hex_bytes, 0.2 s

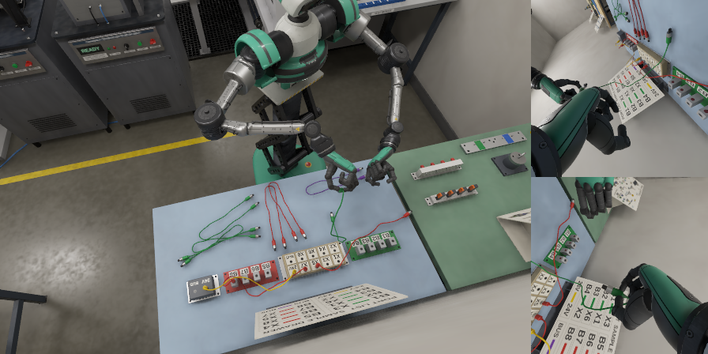R 212 820 376, -8 61 -79, 99 -1 -10, 1, tips 18 37 106, 18 61 107, 6 45 62, -10 43 56, -22 42 51. L 406 939 460, 23 17 -96, 97 -1 23, 15, tips 17 -26 106, 18 -67 107, 6 -43 74, -10 -40 66, -21 -39 60. Base. Camera 2021, -3 88 47, 100 3 0

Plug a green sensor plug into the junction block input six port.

88D73DA948067867FBFFF800800800800800800800800800800800800800800800800800800800800800D83800800800800800800800800800800800800800800800800800800
